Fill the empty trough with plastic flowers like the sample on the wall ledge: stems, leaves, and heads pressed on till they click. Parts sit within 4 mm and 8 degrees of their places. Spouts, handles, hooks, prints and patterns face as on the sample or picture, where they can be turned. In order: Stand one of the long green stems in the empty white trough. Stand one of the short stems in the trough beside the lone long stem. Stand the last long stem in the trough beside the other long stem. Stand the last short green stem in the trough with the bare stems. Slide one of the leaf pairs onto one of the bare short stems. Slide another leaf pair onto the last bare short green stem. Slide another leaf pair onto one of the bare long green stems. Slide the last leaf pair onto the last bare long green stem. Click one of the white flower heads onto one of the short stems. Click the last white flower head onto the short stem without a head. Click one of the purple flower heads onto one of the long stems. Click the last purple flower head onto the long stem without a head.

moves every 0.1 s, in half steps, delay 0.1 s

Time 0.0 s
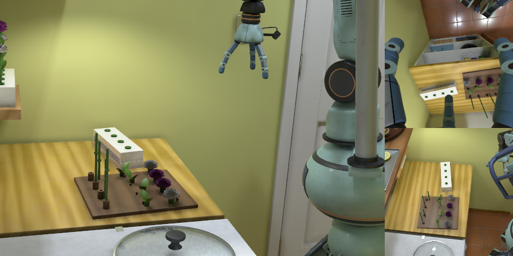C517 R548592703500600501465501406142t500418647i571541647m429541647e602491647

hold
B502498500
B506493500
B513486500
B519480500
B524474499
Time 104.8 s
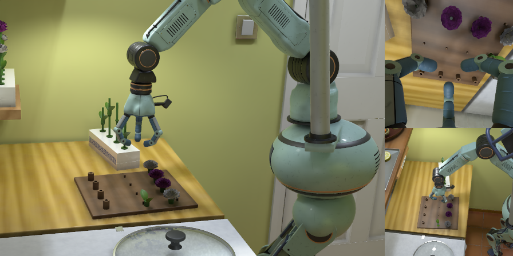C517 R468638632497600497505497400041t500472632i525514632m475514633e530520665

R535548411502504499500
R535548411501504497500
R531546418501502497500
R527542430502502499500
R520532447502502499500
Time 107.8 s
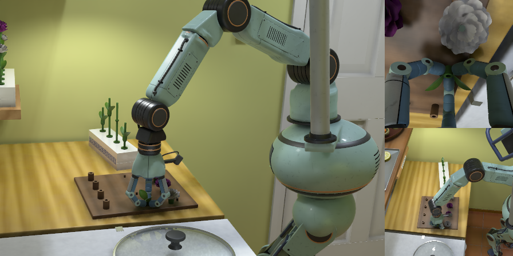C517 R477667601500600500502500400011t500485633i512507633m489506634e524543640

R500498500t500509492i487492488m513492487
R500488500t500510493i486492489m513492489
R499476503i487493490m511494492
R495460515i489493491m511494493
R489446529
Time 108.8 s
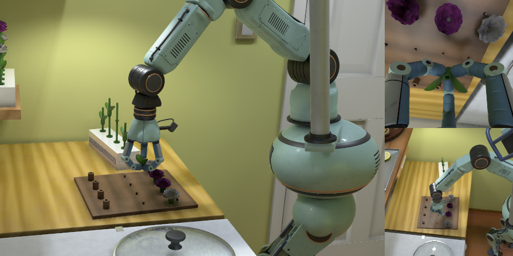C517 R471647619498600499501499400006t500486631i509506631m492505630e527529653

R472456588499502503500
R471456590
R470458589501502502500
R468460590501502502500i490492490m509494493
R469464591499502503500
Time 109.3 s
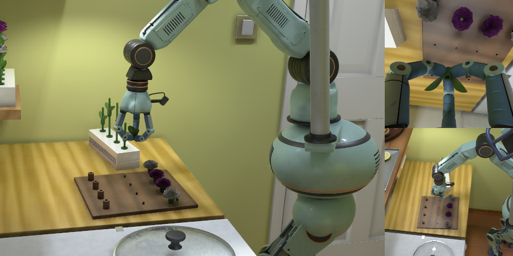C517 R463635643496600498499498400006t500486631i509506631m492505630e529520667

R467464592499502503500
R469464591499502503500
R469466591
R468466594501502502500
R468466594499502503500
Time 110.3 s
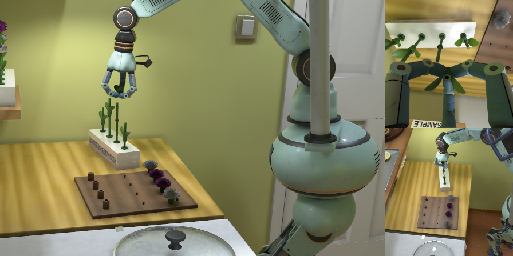C517 R447617692492600497496496400006t500486631i509505630m492504630e530517690

R494496517
hold
hold
hold
R501510497502498508500t500510493i490491490m509493493
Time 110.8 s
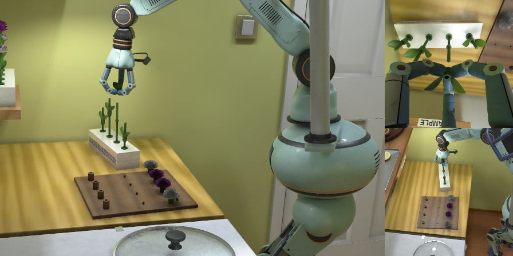C517 R446616695492600497496497400006t500486631i509505631m492504631e529518692

R501520497504496516500
R501524497506494519500
R501524497508492518500
R499522498507496512500
R499518498
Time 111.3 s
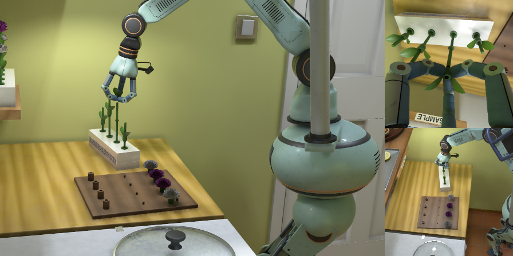C517 R445622695478598501501502400006t500486631i509505630m492504631e532515691

R500516500
R500516500
R500518500
R502520499i491491492
hold
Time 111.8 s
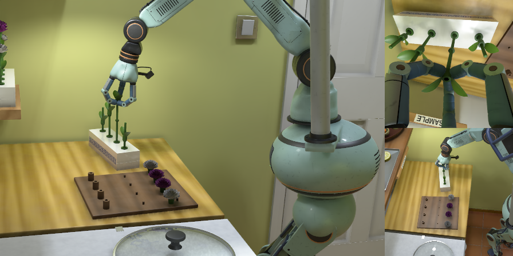C517 R445625695477597502500502400005t500486630i508505628m492505631e531516691

R500516500i493491496m509492493
hold
hold
R500508500t500508496i495494497m507494495
R500504500t500503499i498497499m503498498
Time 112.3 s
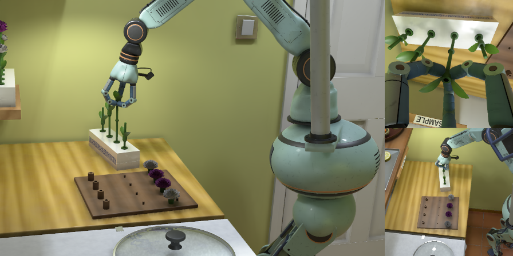C517 R445625695477597502500502400006t500486630i508505628m492505631e531516691

R499504498500500500500t500499500i500500499m499500500
Rt500497500i502501500m498501500
R500504500t500495500i504502500m496502500
Rt500494501i508504502m491505500
R500500500498502497500i508504503
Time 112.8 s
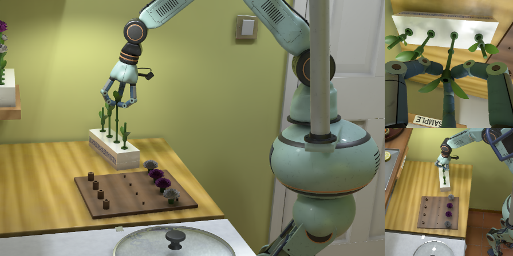C517 R445626694477597502500503400014t500481631i511507628m488507632e531516691

R500500500496504493500t500500501i506503503m495503501
R498496501495510487500t500501501
R499492503494514481500i501500502
R502490503494512481500
R501490502497508486500
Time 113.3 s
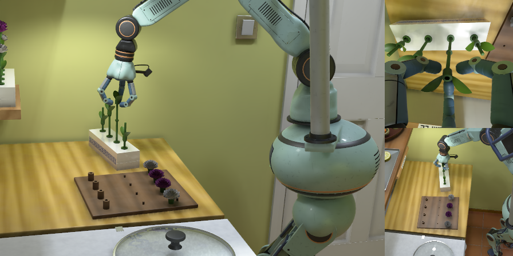C517 R445625695488599499493499400026t500479632i518511632m482510632e529519691

R501494502498504492500
hold
R500500500
hold
Rt500505500i495497500m504498500
hold
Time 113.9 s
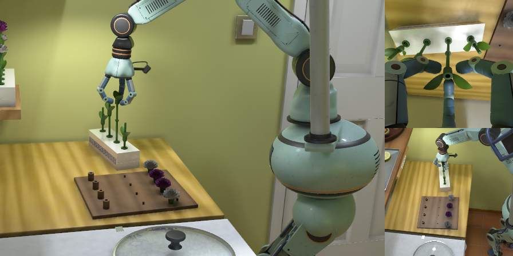C517 R446623695493600498490497401025t500479632i518510633m482510632e527521692

R500498500t500504500i495497500m504498500
Rt500504500i495497500m504498500
Rt500499500i495497500m504498500
Ri500500499m504497500
Rt500502498i496498497m503498498
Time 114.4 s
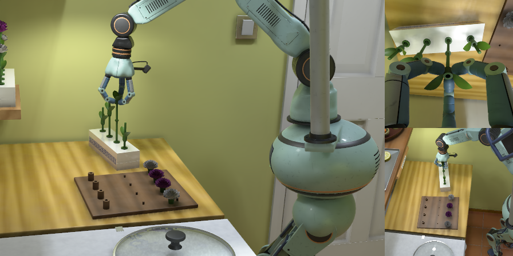C517 R446623695493600498490497401013t500483633i511506634m487507633e527521692

Rt500508495i490495492m508495493
Rt500510495i487493491m510494492
Ri489494492
Rt500507496i491495493
Ri491494493m510495493
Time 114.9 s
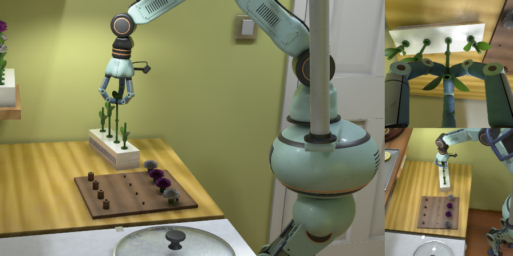C517 R446623695493600498490497401009t500486631i509505632m489506632e527521692

Rt500507496
Ri490494492m510494492
hold
Rt500508495
hold
R500500500497500499500
R500504500495500499500
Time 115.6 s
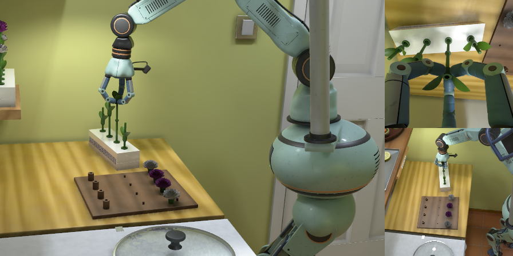C517 R446623695493600498490497401009t500486632i509505632m489507632e527521692

R501510502t500507496i491495494m509494493
R501516502t500507495i490494493m510494492
R502520499t500508495i489493492m512493491
R502524499499500498500t500509495i488492491m513492490
R502522499t500510495m514492490
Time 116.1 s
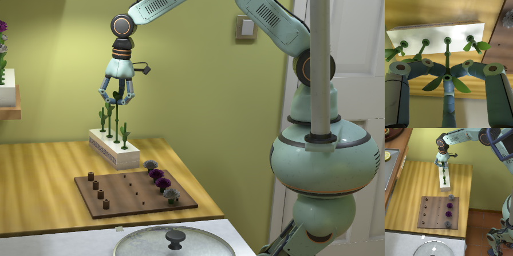C517 R446624695493600496490495401009t500486630i509506631m489507631e526522692

Ri488492491
Rm514492489
hold
R502516499
R502520499
R502526499500498500500
R502530499500494500500
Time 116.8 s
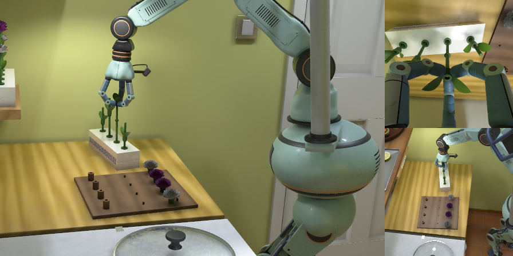C517 R446626695493600495490495401009t500486631i509506631m489507631e526522693

R502532499502492499500
R502534499502490499500
R501534497500490500500
R502532499500490500500
R502532499502490499500
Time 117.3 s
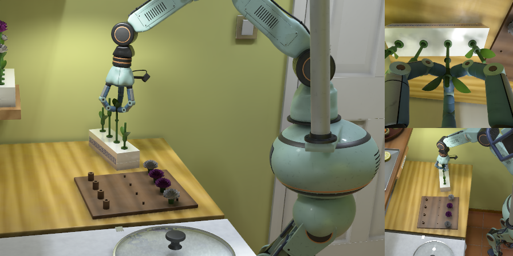C517 R446631695492600496498495400009t500486631i509506631m489507631e525524693

R502532499502490499500
R502532499500492500500
R502532499
R502532499
R502532499501498497500
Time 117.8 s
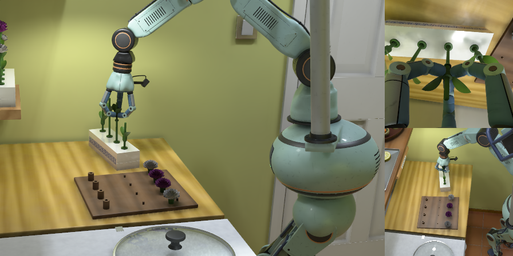C517 R446635695492600496504496400009t500486631i509506631m489507631e523525693

R502530499
R502524499
R502518499500500500500t500510494i489492492m515493489
Ri487491490m514492490
hold
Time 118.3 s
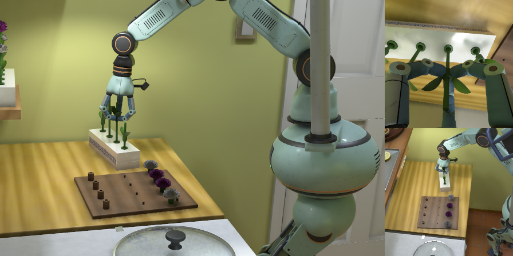C517 R446638695492600496505497400009t500486630i509506630m489507631e522527693

R502516499t500508496i490493493m511494493
R502508499t500503499i496497498m504498498
R500500500t500499500i501500500m499500500
Rt500497500i503502500m497502500
R500500500t500495500i504503500m496502500
Rt500485501i515508501m488507501
Rt500488501i513507501
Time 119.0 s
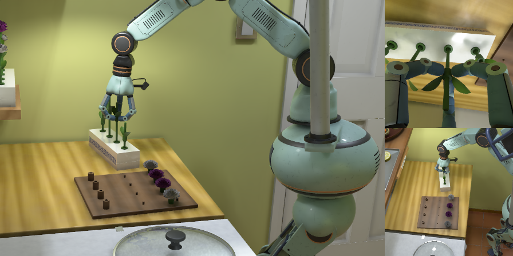C517 R446638695492600496505497400015t500483631i511508631m486508631e522527693

Rt500493501i510505501
R500500500
R500498509
R503496517
R503488514
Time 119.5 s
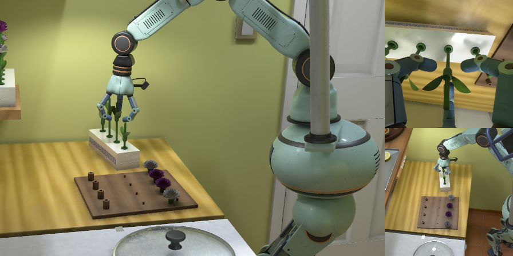C517 R446637696492600496505497400041t500471632i524514632m475514632e522526693

R502474508
R501456502
R503442498
R508440491
R516454479501500497500t500496502i505502503m495503503
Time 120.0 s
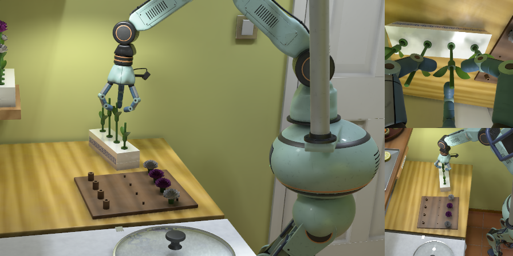C517 R447628697492600496505497400041t500471632i524515632m475514632e526522693

R528478464t500493506i508504506m493504506
R538502450501498497500t500494504
R547528441502498496500t500497502
R552550434502498496500
R552562434502498496500
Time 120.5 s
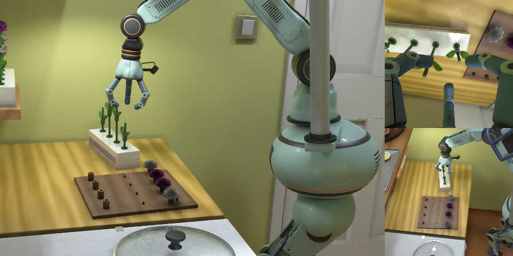C517 R455624687494600498506498400056t500465637i532518638m468518638e532515689

R551568436501498495500
R549572440
R547574441501500497500t500499501
R543568446502498496500
R538560453t500499501
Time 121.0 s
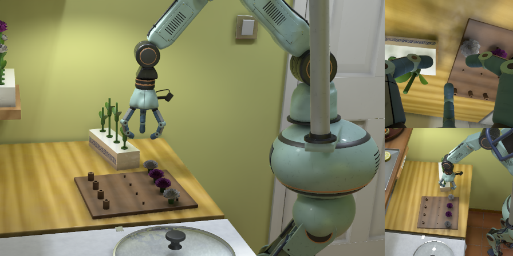C517 R469643669497600499507500400057t500464637i532518638m468518638e529518680

R527546466501500497500
R516530479
R508514491
hold
hold
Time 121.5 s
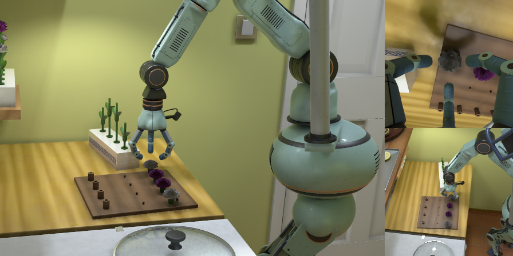C517 R475654661499600500507501400057t500463638i532518638m468518638e526522675

hold
R502514499
R503526498
R502528499
R500526500t500502498i495497494m504498494
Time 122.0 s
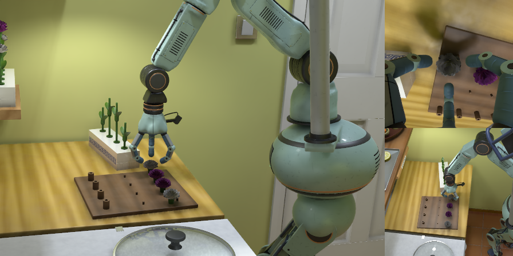C517 R476658661500600500508500400057t500463638i532518638m468518638e525524674

R500524500t500505494
R500520500i496498496m504498496
R500512500i496498499m504497499
Ri496498500m504497500
Rt500501500i496497500m505497500
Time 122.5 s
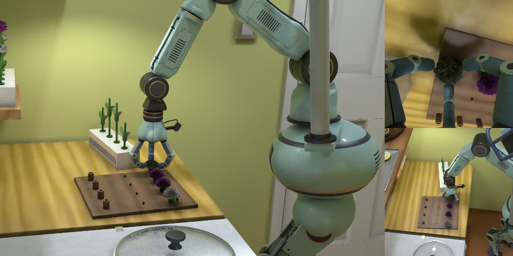C517 R476663661500600500508500400045t500468632i526515632m474515633e522528674

Rt500503500i500499500m501500500
Rt500501501i497499498m503499498
Rt500504500i492496496m507496496
R500498500t500507498i488494494m512493494
R500488500t500508497i488494494m512493494
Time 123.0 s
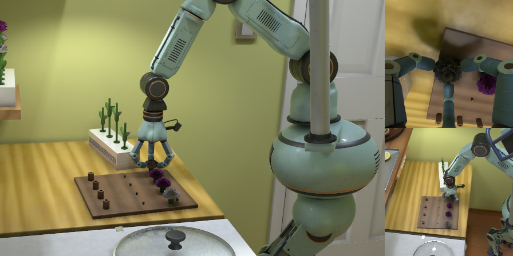C517 R476663661499600500508500400041t500469633i524513632m476513632e522528674

R500474500
R499454503
R500436507i490495495
R495420519t500507497
R489412534
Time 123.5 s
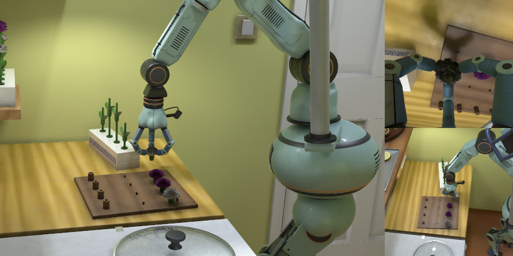C517 R476651662499600500508500400037t500470633i522512631m478512632e527521675

R483416551
R477422564
R471434574
R464442578
R457452582
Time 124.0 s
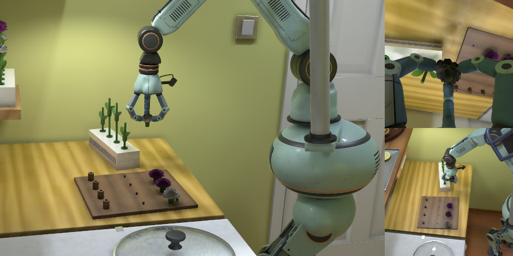C517 R470629678499600500507500400036t500471633i521512631m478512632e536512684

R453462582t500506497i493497497m508496496
R446470584t500505497i495497498m506497497
R443476581t500506497i493497497m508496496
R436482578t500505498i494497498m506496497
R432488574t500504498i495497498
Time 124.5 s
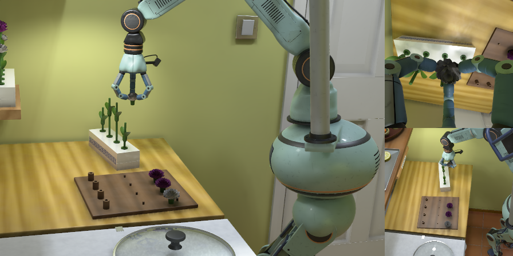C517 R456620701500600500508500400036t500471632i521512631m478512632e533515693

R424496573t500505498i493497497m507496497
R424504569t500506497i492496496m508495496
R428512560t500507497i491496496
R436516546
R455520530
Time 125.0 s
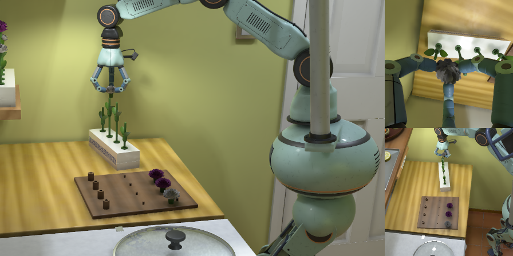C517 R436620720500600500507500400036t500471632i521512632m478512632e519533702

R476520514
R490512506t500505498i494497497m507496497
Rt500504498i496498498m505497498
hold
hold
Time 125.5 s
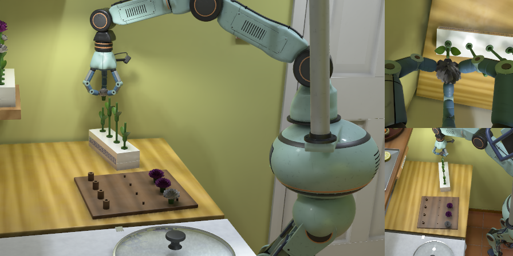C517 R431623723500600501507501400036t500472632i522512632m478512632e514543704

R500514500
R501526502
R499528503
R498524501
R500520500
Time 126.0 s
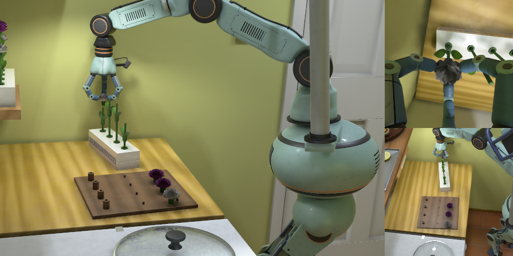C517 R431628723500600501507501400038t500471632i523513632m477513633e513545704

R500516500i493496497m507495496
R500510500t500506497i492495496m509494495
Rt500507497i491494496m510494495
Rt500508496i490494495m511494494
hold
R501504502m511494495
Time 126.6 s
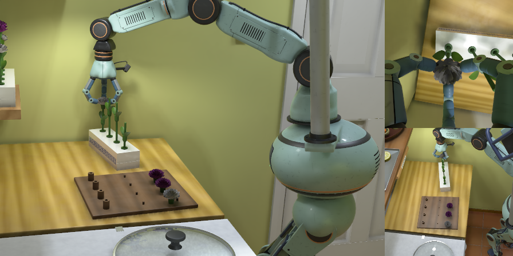C517 R431631723500600501507501400040t500470632i523514632m476513632e513546704

R500508500
R500516500
R500526500
R500532500
R500524500
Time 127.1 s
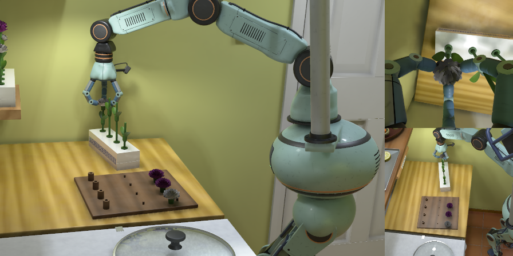C517 R431633723499600501507501400039t500470631i523514631m476513632e512547704

R500524500t500506500i489493496m512494495
hold
hold
R500514500
R501506497t500506499i492495497m509496497
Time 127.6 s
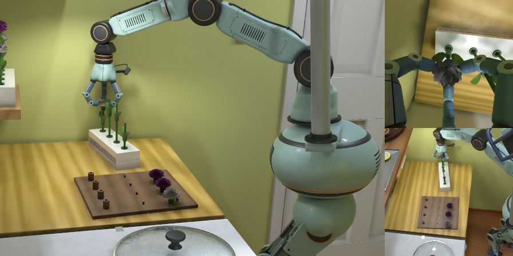C517 R431633723499600501507501400039t500470631i523513630m477513630e512547704

R501504497t500502499i497498499m503498499
R499502498t500499501i500501500m499500500
Rt500497504i502501500m498501500
Rt500494508i503502502m497502502
Rt500492508i507504508m493505508
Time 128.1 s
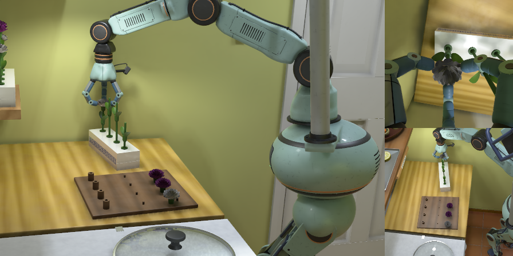C517 R431633723500600501507501400043t500467633i524514631m475513631e512546704

Rt500499502i507504507
Rt500502498m496503504
Rt500501499
Rt500500499
Rt500501499
